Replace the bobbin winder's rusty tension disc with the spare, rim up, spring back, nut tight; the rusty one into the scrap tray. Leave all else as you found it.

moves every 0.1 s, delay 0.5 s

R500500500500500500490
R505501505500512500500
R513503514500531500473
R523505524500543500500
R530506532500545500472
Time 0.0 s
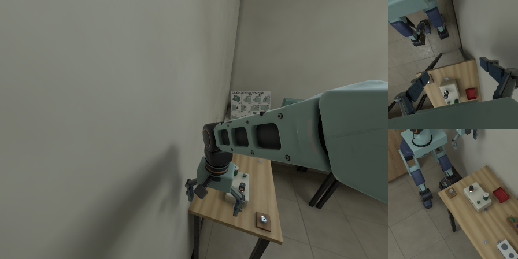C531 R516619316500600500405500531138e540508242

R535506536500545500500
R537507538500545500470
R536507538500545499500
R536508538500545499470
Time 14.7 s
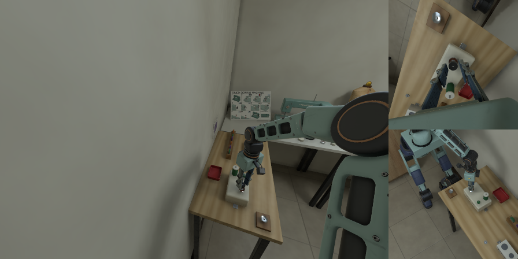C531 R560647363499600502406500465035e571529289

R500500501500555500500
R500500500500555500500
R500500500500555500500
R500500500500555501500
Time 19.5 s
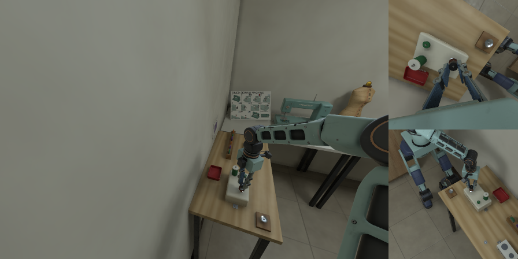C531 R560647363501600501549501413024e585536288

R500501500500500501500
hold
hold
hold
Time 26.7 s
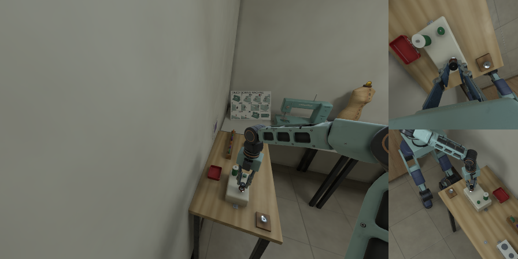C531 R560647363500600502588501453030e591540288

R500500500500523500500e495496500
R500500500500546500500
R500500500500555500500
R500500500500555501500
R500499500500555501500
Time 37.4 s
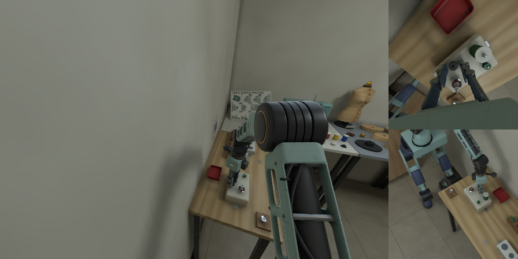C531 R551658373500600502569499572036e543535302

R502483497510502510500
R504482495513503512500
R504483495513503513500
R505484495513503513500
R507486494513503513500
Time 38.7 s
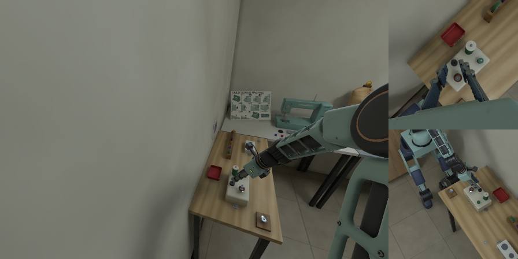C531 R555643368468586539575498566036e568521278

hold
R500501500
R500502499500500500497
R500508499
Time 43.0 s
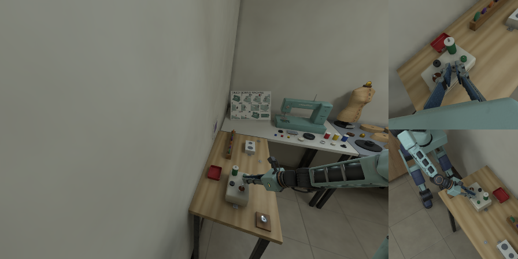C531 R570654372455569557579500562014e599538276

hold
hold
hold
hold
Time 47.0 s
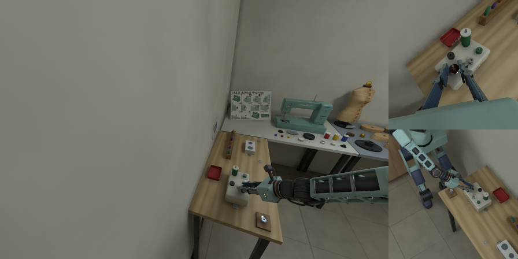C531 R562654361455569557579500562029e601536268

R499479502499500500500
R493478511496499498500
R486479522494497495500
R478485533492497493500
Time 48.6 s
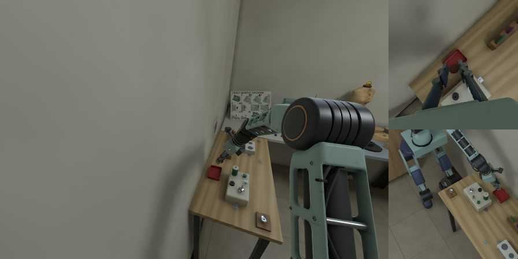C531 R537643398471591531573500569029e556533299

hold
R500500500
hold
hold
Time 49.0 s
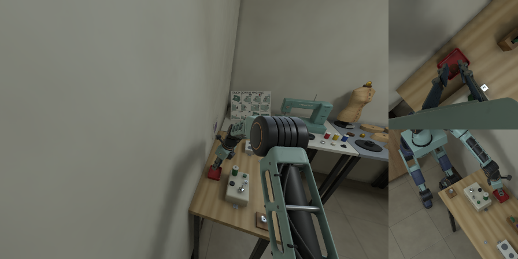C531 R534660402479596520570500571029e547547312

R500502499
R500505499
R500506500
R500505501
R500505500
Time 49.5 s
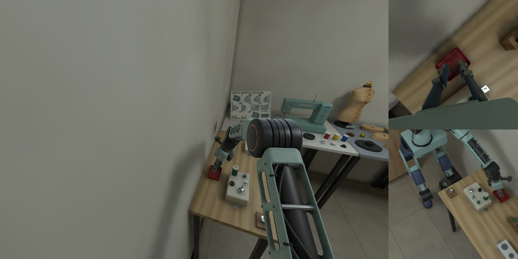C531 R534662402481596520570500571029e546549314

R500506500
R500506500
R500505500
R500505500
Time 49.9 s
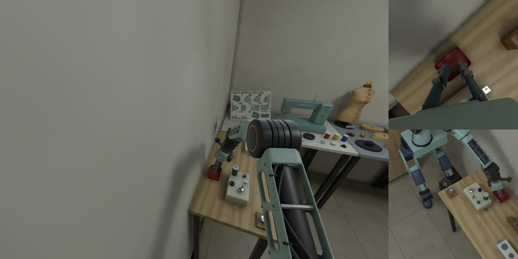C531 R534664402481596520570500571029e546550314

R500505500
R500505500
R500505500
R500506500
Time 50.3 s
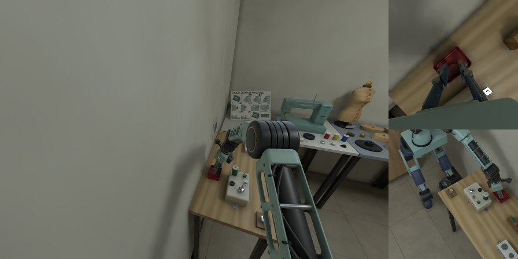C531 R534667402481596520570500571029e546551315

R500506500
R500500500
hold
hold
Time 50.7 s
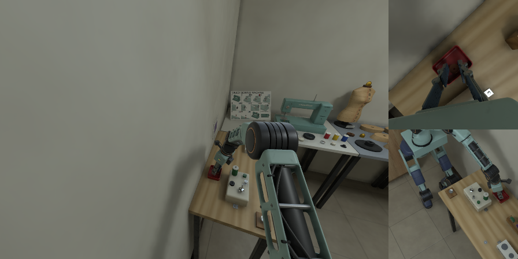C531 R534669402481596520570500571029e546552316

hold
hold
hold
R500500500500500500510
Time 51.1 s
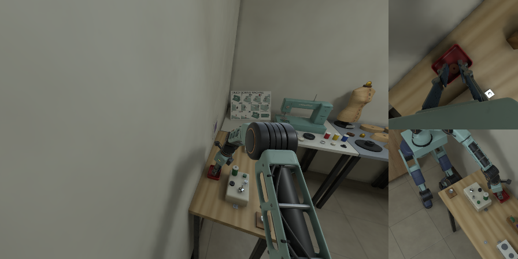C531 R534669402481596520570500571029e546553316

hold
hold
hold
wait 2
R499494500
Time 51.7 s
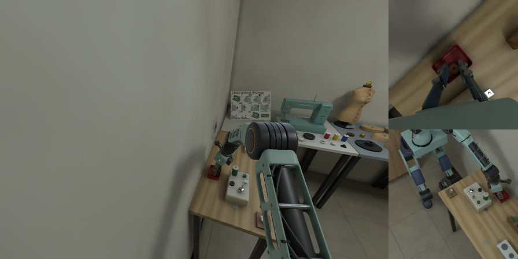C531 R534669402481596520570500571031e546553316

R500486500
R500474500501501501500
R501465499503503502500
R503456495505504504500
R507453490506504504500
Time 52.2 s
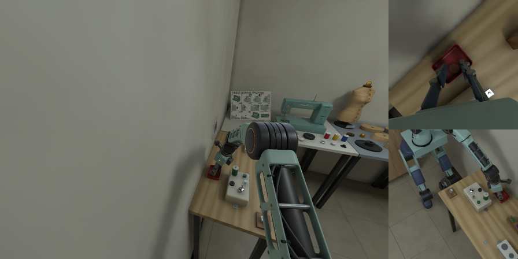C531 R534669402481596520570500571039e546553316

R514460479506505504500
R519470470506505505500
R524481462506505505500
R527492459505504505503
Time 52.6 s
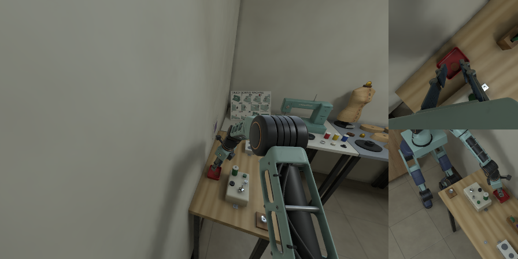C531 R534657402479595524572499569039e547546312

R527498457504503504500
R527500457504504504500
R527500456505504504500
R528500457505503504500
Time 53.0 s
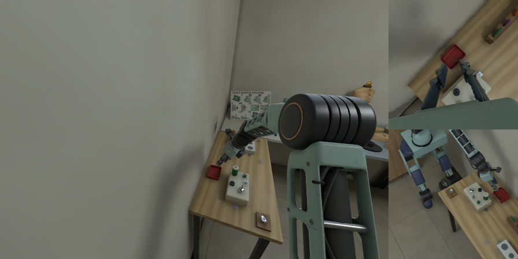C531 R541640392475590535578497563039e552530297

R528500457504503504500
R527501457504504504503e517493467
R527501457505504504500
R528502457505503504500
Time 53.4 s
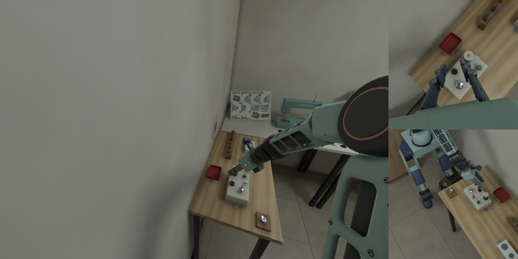C531 R553639373472586543582497558042e562521280

R527507459505503504500
R525515461505504504500
R520527469506505504500
R514535478506505504500
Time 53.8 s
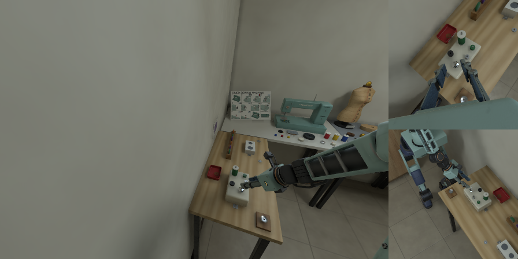C531 R565640353471581551585498552045e570516265

R509534487504504503500
R504526494502502501500
R500515498501501500500
hold
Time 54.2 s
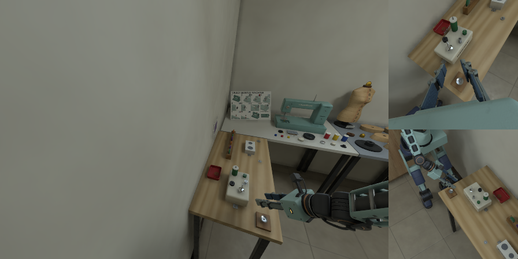C531 R577644336469574560588499547045e577516255

hold
hold
R501506500
R501512500500500500497
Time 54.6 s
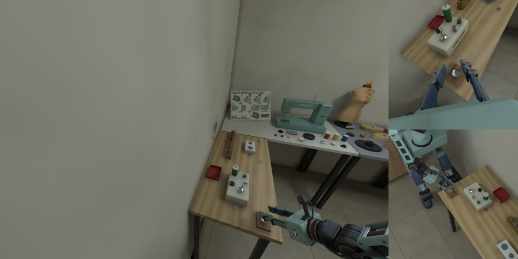C531 R580657331469569566591500542045e595526253

R501516500
R501515499
R501513499
R500510500
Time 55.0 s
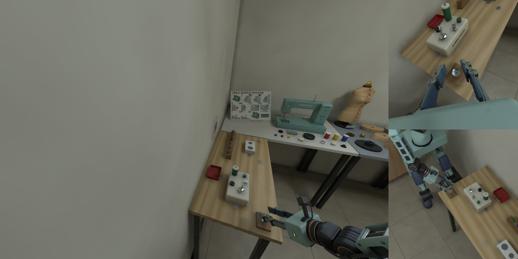C531 R580658331470569566591500542045e597527254

R499506501
hold
hold
hold
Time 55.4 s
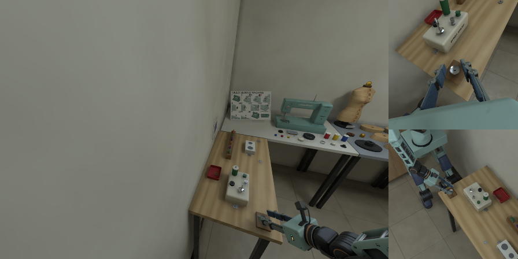C531 R580664331470569566591500542045e602533255

hold
hold
R500500500500500500481
hold
hold
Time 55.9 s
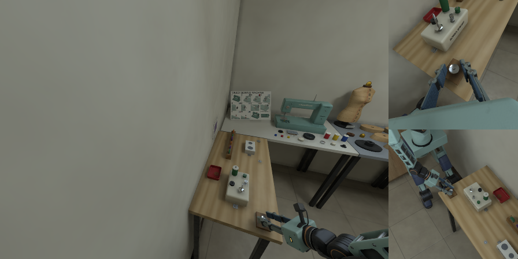C531 R580666331470569566591500542042e605535257

hold
hold
R500500500500500500494
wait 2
R500497500
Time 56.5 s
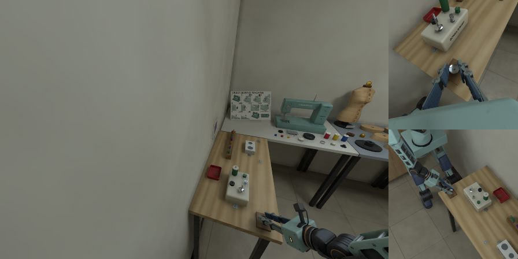C531 R580666331470569566591500542028e605535257

R500493500
R500490500
R500487501500499500500
R497480505500497500500
R493473511500496500500
R487471521500494500500
R483473529500493500500
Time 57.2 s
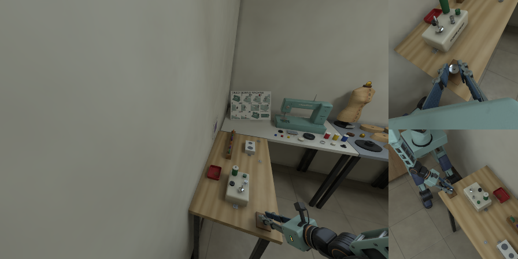C531 R580665331470569566591500542028e604534256

R480477534500494501500
R478479536500494501500
R478481536501494500500
R479484535501494500500
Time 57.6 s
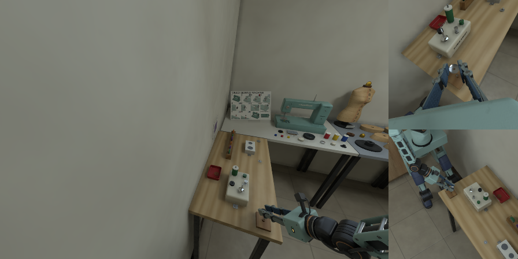C531 R578655334467569564589500546028e596527255

R481490530500494500500
R486497523500495500500
R493502513
R498505504
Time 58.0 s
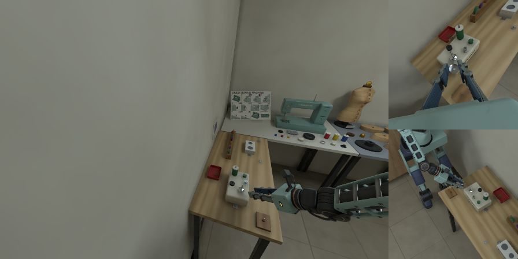C531 R569645349460569560584500555028e586522261

R500505500
R501504500e507504499
hold
hold
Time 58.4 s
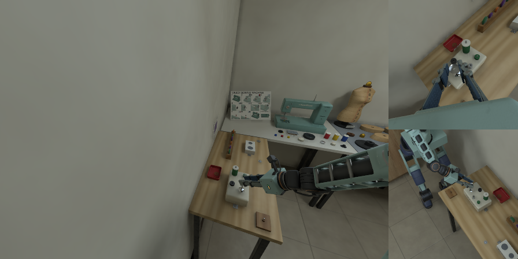C531 R561641361456569557579500562028e583523268

hold
hold
R500502499
R500504499
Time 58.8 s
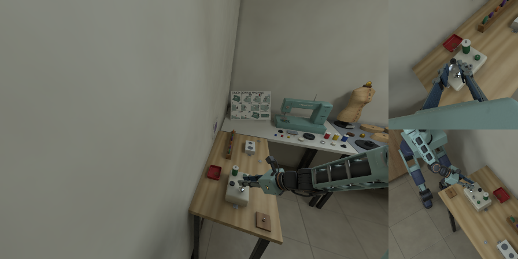C531 R561643362456569557579500561028e586525269

R500505500
R500505500
R500505500
R500505500
R500506500
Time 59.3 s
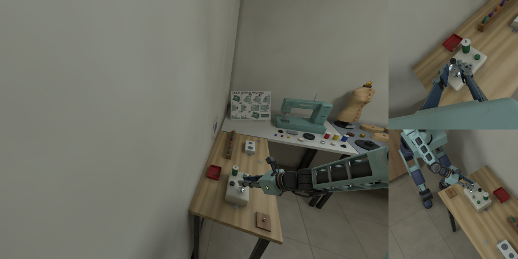C531 R561644361456569557579500561028e586525269

R500506500
R500505500
R500505500
R500505500
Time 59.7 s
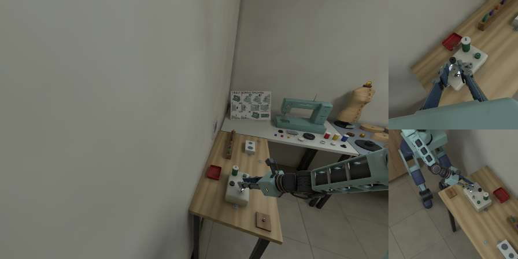C531 R561646361456569557579500561028e588527269

R500505500
R500505500
R500505500
R500506500
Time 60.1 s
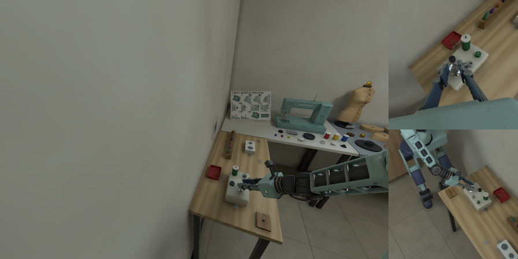C531 R561648361456569557579500561028e590528270

R500506500
R500505500
R500505500
R500505500
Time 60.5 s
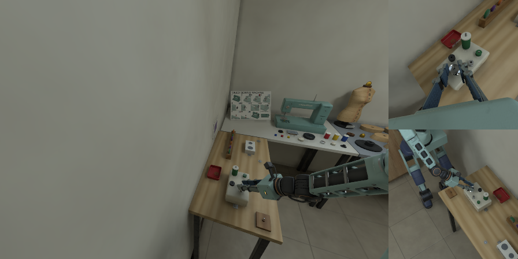C531 R561651361456569557579500561028e592530271

R500505500
hold
R500500500500500500500
hold
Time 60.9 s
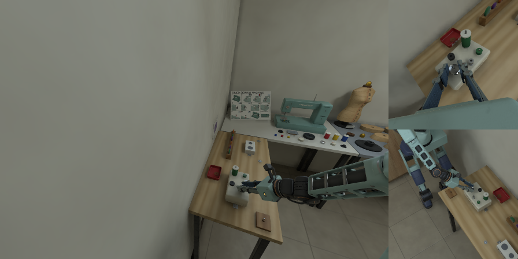C531 R561653361456569557579500561028e594532272

hold
hold
hold
hold
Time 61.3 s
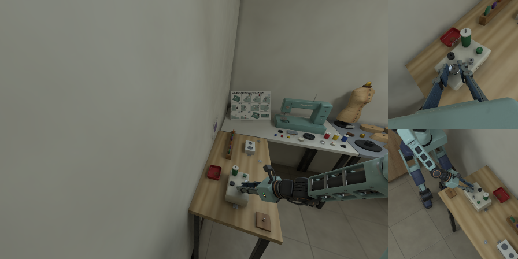C531 R561654361455569558579500561028e595533272

R500500500500500500513
hold
hold
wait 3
R500496500
